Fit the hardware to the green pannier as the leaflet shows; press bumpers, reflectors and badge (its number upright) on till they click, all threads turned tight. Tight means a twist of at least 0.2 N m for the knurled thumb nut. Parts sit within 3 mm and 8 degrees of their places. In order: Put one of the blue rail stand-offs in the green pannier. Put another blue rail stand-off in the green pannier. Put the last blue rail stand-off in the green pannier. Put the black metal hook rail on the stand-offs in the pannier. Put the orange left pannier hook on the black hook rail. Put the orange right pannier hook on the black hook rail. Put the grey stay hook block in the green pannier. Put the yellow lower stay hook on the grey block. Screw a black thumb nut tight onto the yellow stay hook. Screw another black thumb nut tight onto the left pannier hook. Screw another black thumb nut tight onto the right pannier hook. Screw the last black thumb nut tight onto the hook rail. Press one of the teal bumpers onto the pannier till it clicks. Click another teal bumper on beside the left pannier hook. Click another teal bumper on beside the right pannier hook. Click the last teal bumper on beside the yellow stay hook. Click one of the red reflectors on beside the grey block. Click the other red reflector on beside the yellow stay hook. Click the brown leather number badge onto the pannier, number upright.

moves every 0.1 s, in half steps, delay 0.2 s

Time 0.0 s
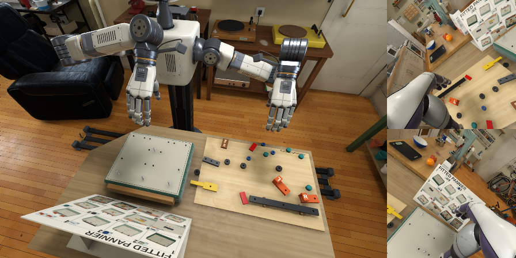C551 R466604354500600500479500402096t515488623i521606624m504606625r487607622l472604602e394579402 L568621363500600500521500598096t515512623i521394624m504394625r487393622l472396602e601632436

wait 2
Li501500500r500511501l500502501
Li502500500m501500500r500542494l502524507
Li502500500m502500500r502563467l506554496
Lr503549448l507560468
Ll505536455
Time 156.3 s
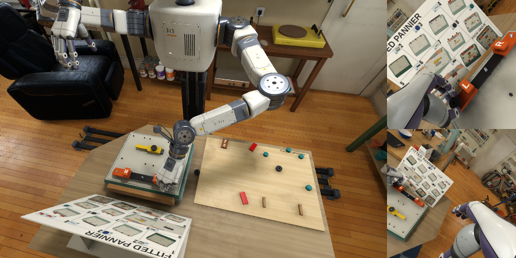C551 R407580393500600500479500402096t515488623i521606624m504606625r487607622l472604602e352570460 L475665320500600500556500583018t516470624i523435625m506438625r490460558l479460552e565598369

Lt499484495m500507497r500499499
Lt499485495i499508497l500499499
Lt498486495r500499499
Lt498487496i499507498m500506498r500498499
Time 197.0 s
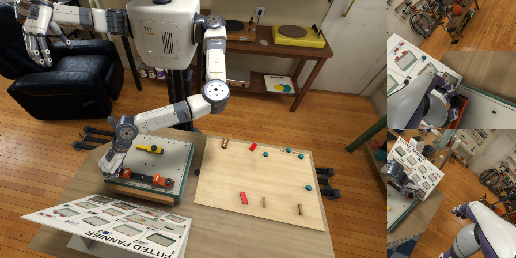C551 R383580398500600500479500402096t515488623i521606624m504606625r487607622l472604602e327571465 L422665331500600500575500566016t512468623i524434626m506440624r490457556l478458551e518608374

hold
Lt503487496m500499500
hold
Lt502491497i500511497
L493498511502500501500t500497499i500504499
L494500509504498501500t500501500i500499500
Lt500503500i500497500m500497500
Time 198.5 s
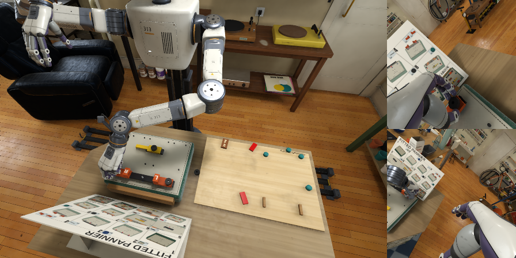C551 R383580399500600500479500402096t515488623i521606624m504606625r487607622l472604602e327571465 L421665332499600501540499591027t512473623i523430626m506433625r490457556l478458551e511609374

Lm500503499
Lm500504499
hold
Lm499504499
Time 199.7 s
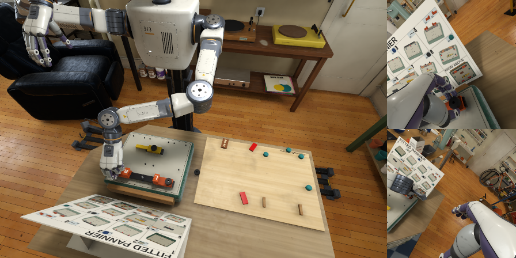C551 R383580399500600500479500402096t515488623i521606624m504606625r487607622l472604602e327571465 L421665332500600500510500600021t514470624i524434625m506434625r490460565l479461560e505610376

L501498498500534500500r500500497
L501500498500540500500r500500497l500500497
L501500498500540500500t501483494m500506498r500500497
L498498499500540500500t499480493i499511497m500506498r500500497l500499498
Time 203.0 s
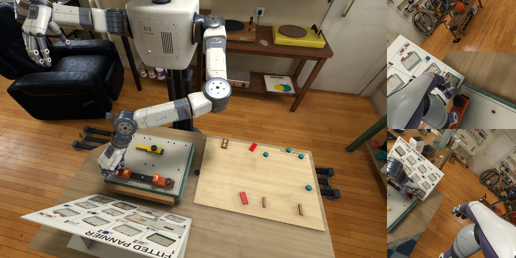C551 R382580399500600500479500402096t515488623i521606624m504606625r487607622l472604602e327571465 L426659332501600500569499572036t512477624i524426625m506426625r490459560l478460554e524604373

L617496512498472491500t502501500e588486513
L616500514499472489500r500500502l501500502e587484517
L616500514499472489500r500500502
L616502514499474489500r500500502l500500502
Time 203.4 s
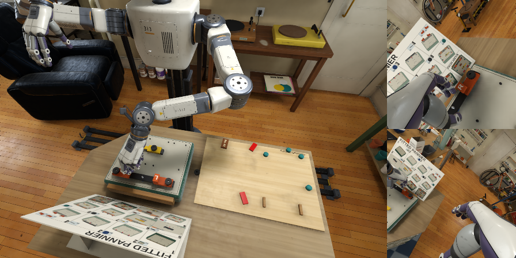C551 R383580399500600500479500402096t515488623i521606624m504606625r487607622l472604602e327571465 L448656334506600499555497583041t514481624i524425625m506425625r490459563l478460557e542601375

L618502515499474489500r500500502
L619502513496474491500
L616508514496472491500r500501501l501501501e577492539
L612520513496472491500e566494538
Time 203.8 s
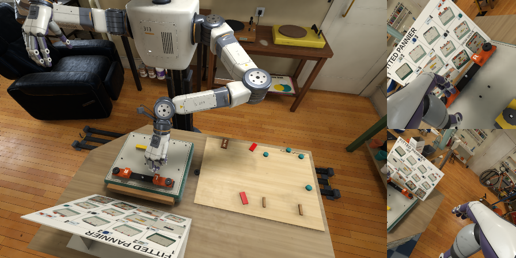C551 R383580399500600500479500402096t515488623i521606624m504606625r487607622l472604602e327571465 L469656337512599499541496591041t515481624i524425625m506425625r490459565l478460559e554600379

L602540512495474488500e555502535
L582570509494474490500
L558586507496476491500
L532584504498482493500
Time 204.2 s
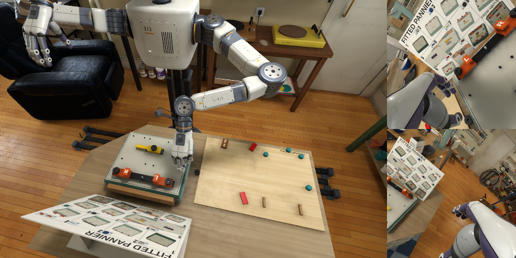C551 R383580399500600500479500402096t515488623i521606624m504606625r487607622l472604602e327571465 L493661340519598498521497598041t515481624i524425625m506425625r490460566l479461560e570601388

L512562501497490495500
L504532501
L502510501
L500500500
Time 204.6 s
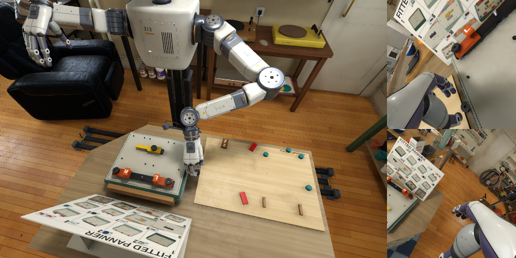C551 R383580398500600500479500402096t515488623i521606624m504606625r487607622l472604602e327571465 L499676340523597499511499599041t515481624i524425625m506425625r490460566l479461560e569607389

hold
hold
hold
hold
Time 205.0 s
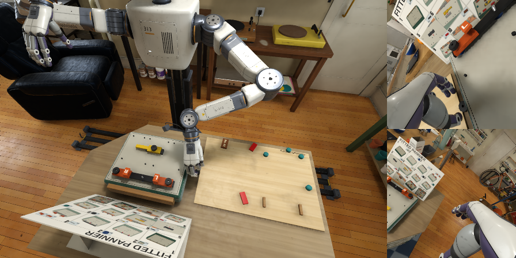C551 R383580399500600500479500402096t515488623i521606624m504606625r487607622l472604602e327571465 L499676340523597499510499599041t515481624i524425625m506425625r490460566l479461560e569607389

L501500498
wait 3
L504516499502510501500
L508534500503520503500
L512548501503522503500
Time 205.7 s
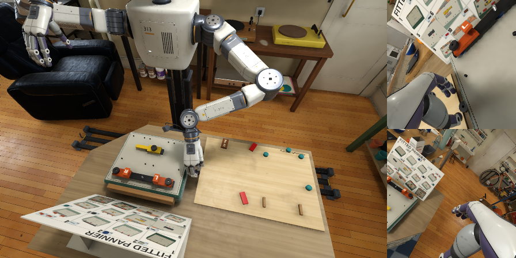C551 R383580399500600500479500402096t515488623i521606624m504606625r487607622l472604602e327571465 L499677340523597499511499599041t515481624i524425625m506425625r490460566l479461560e569608390

L512550501503520503500t500499500e512504511
L510542501502512501500t500495500i500503500m500502500l500500499
L506530500i500505500m500504500
L502516499t500489500i500512500m500511500
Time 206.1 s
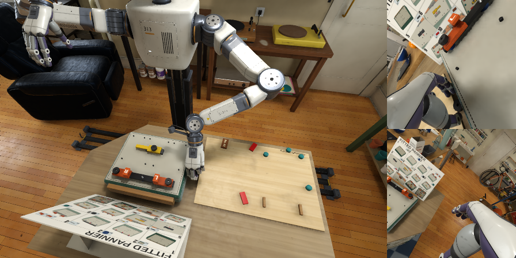C551 R383580399500600500479500402096t515488623i521606624m504606625r487607622l472604602e327571465 L502686340521598498525496597040t515480624i524426625m506425625r490460566l479461560e571609392

Lt500496500i500508500m500511501
L501506502502498501500t500496500i500506500m500506501l500500501
Lt500499500i500502500m500499500
Lt501493498i500503499m500501499r500500499l500499500
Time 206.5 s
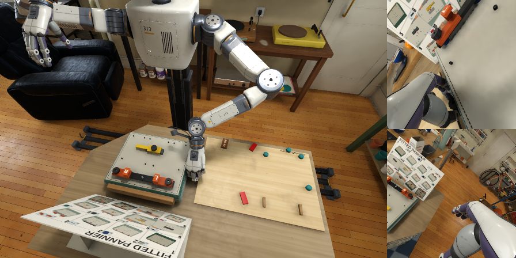C551 R383580399500600500479500402096t515488623i521606624m504606625r487607622l472604602e327571465 L502688340521598497526497597023t515473625i524435626m506435626r490460566l479461559e571609392

L501498502t501487496i499506498m500504498r500500497l501500497
L501474502t501485496i499508498m500506498l501500497
L502448501500502500500t501488496m499507497r500500497l501500497
L501436498500502500500t501488497i499509498r500500497l501500497
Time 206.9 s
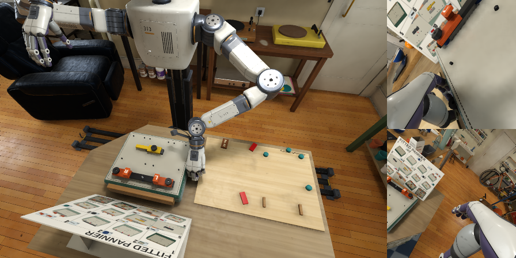C551 R383580399500600500479500402096t515488623i521606624m504606625r487607622l472604602e327571465 L502688340521598498525496597020t515470624i524435626m507435625r490460564l479461558e572609392

L500444500r500500497
L500464500m500506498r500500497l500500498
hold
Lt501486496r500499497l500499498
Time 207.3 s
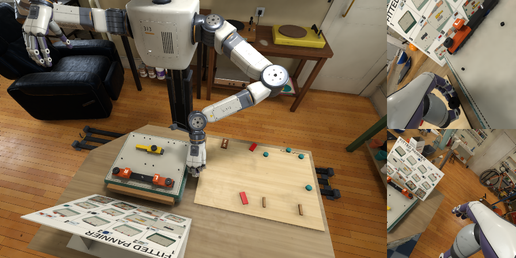C551 R383580399500600500479500402096t515488623i521606624m504606625r487607622l472604602e327571465 L502677340521598498526497597019t515471624i524437626m506436624r491460560l480461555e574605393

hold
hold
L492474498r499499499l500499499
L483446495500498500500e493476488
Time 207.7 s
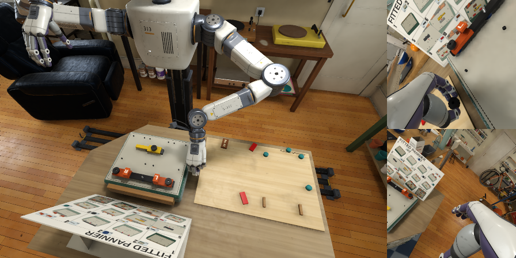C551 R383580399500600500479500402096t515488623i521606624m504606625r487607622l472604602e327571465 L502676340521598498526496597019t515471624i524437626m506436625r491459557l479460552e574605393

L464420488499492504500e483468477
L446414486497486510500r500498499l500499499
L423426480496482514500
L405448475496480515500
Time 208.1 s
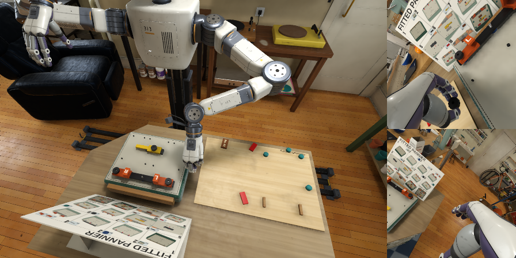C551 R383580399500600500479500402096t515488623i521606624m504606625r487607622l472604602e327571465 L496663338518598498521498598019t515471624i524437626m506436625r490458556l478459551e571600389

L394472472496478515500
L388488470496478515500e401516453
L388498470498478516500e395514458
L390502471498478516500e395516466
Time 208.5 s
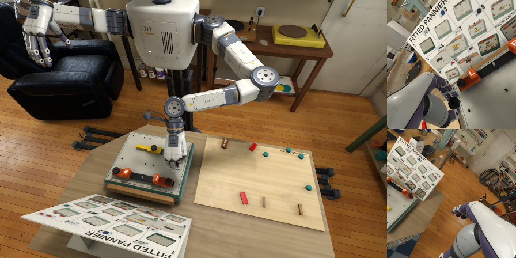C551 R383580399500600500479500402096t515488623i521606624m504606625r487607622l472604602e327571465 L478655334509600498509502600019t515471624i524437626m506436625r490457556l478458551e560601382

L389508473498478516500e393522474
L395518474498480514500e397524483
L424534482499484512500e423524492
L456542488498490508500
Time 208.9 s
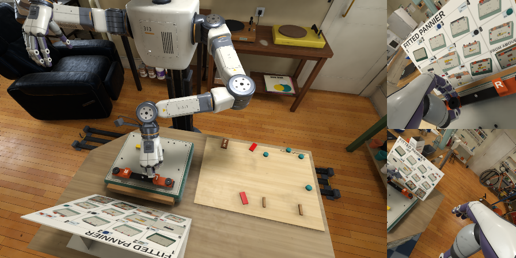C551 R383580399500600500479500402096t515488623i521606624m504606625r487607622l472604602e327571465 L453657327498600498492502600019t515471624i524437626m506436625r490457556l478458551e534605374

L485532496499494504500
L496514499
hold
hold
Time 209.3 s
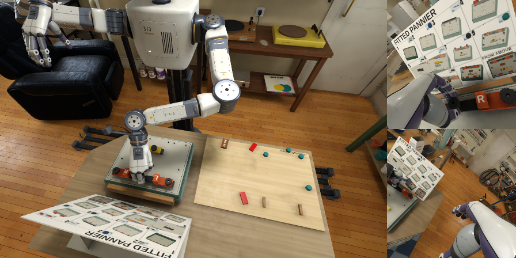C551 R383580399500600500479500402096t515488623i521606624m504606625r487607622l472604602e327571465 L447663326495600497486502599019t515471624i524437626m506436625r490457556l478458551e527609374

L500500500
L501502498
L502504499498500499500
L502508501
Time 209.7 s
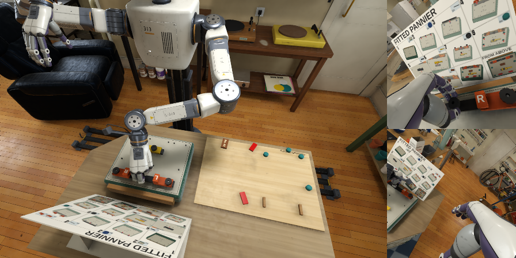C551 R383580399500600500479500402096t515488623i521606624m504606625r487607622l472604602e327571465 L447663326494600497487502599019t515471624i524437626m506436625r490457556l478458551e527609374

L500510500
L500512500
L500512500
L500512500
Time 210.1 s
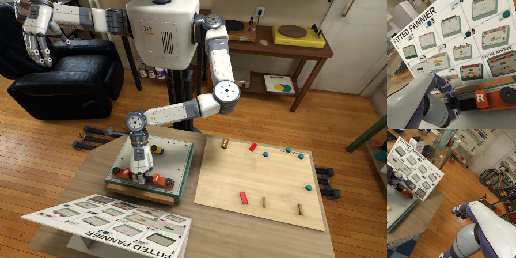C551 R383580399500600500479500402096t515488623i521606624m504606625r487607622l472604602e327571465 L447665326495600496486503599019t515471624i524437626m506436625r490457556l478458551e527610374

L500512500
L500510500i498508497m500504499
hold
L500500500
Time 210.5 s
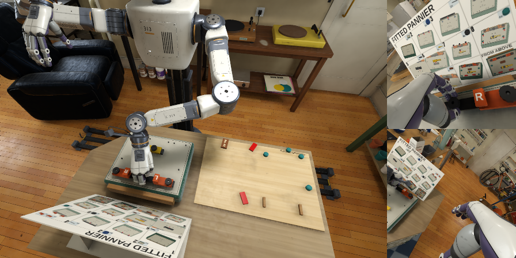C551 R383580399500600500479500402096t515488623i521606624m504606625r487607622l472604602e327571465 L447666326495600496486503599019t515471624i524437626m506436625r490457556l478458551e527611375

hold
hold
hold
hold
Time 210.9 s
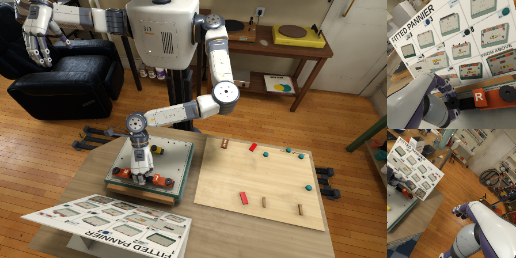C551 R383580399500600500479500402096t515488623i521606624m504606625r487607622l472604602e327571465 L447666326495600496487503599019t515471624i523436625m506436625r490457556l478458551e527611375

hold
L501502498500530500500
L502502499500558500500
L502500499500574500500
L502502499500576500500e555478504
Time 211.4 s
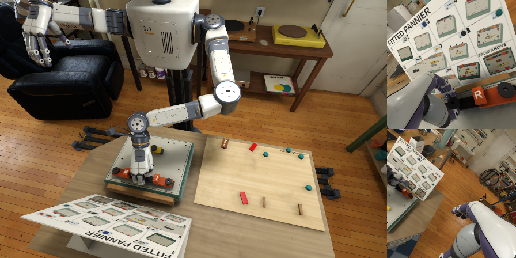C551 R383580399500600500479500402096t515488623i521606624m504606625r487607622l472604602e327571465 L447666326494600497504503600019t515471624i523436625m506436625r490457556l478458551e532610375

L501502498499578502500
L501502498500572500500t500490498i499506499m500503499
L501500498500548494500t500497499i500502499m500501499
L502500499499522487500t500501500i500499500m500499500
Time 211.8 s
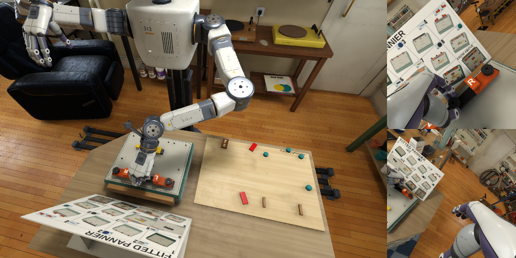C551 R383580399500600500479500402096t515488623i521606624m504606625r487607622l472604602e327571465 L447666326494600500548503588019t516471624i523436625m506436625r490457556l478458551e539607376

L521502497t499503500i500497500m500497500
L538502498499500496500t499504500i500497500m500496500
L525502509
L494502523
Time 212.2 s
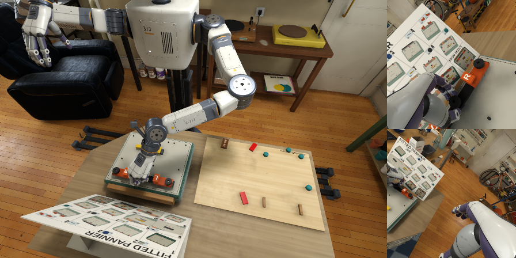C551 R382580399500600500479500402096t515488623i521606624m504606625r487607622l472604602e327571465 L450666325500600500561500579028t516473624i524428626m506433625r490457556l478458551e542604376

L466502535i499507499
L454502531i499510498e471500492
L450502510i499512498m500503500
L456500478i499505499m501507499
